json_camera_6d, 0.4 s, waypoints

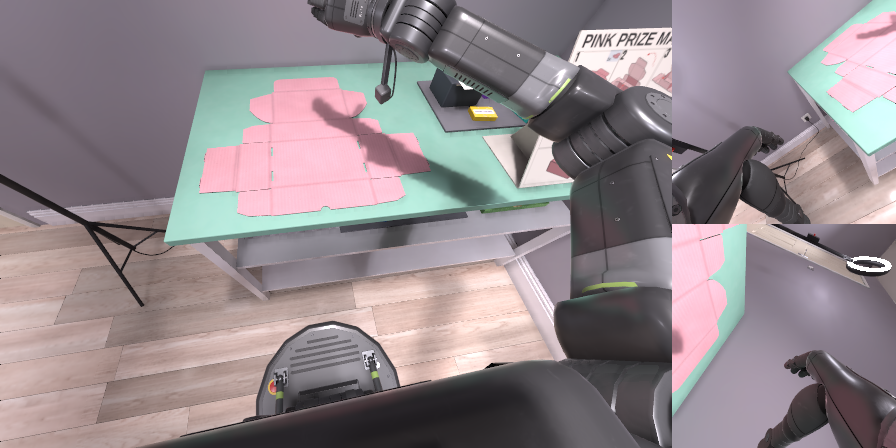R 16 -428 458, -1 -71 70, -98 -12 -14, 96, tips 15 -12 123, 21 106 124, 4 106 125, -13 107 122, -28 104 102. L -479 -26 276, -3 49 87, 17 86 -48, 96, tips 15 12 123, 21 -106 124, 4 -106 125, -13 -107 122, -28 -104 102. Base. Head -10 50. Camera 1230, 3 -49 -87
{"right": {"position": [0.016, -0.428, 0.458], "rotation": [-0.189, 0.694, 0.695, -0.982, -0.123, -0.143], "gripper": 0.096, "thumb": [0.015, -0.012, 0.123], "index": [0.021, 0.106, 0.124], "middle": [0.004, 0.106, 0.125], "ring": [-0.013, 0.107, 0.122], "little": [-0.028, 0.104, 0.102]}, "left": {"position": [-0.479, -0.026, 0.276], "rotation": [0.985, -0.133, 0.110, 0.170, 0.861, -0.480], "gripper": 0.096, "thumb": [0.015, 0.012, 0.123], "index": [0.021, -0.106, 0.124], "middle": [0.004, -0.106, 0.125], "ring": [-0.013, -0.107, 0.122], "little": [-0.028, -0.104, 0.102]}, "base": [0.000, 0.000, 0.000], "head": [-0.174, 0.874]}

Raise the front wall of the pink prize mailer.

{"right": {"position": [0.080, -0.418, 0.491], "rotation": [-0.397, 0.824, 0.403, -0.882, -0.464, 0.078], "gripper": 0.096, "thumb": [0.015, -0.012, 0.123], "index": [0.021, 0.106, 0.124], "middle": [0.004, 0.106, 0.125], "ring": [-0.013, 0.107, 0.122], "little": [-0.028, 0.104, 0.102]}, "left": {"position": [-0.480, -0.025, 0.276], "rotation": [0.985, -0.132, 0.111, 0.169, 0.861, -0.480], "gripper": 0.096, "thumb": [0.015, 0.012, 0.123], "index": [0.021, -0.106, 0.124], "middle": [0.004, -0.106, 0.125], "ring": [-0.013, -0.107, 0.122], "little": [-0.028, -0.104, 0.102]}, "base": [0.000, 0.000, 0.000], "head": [-0.173, 0.873]}
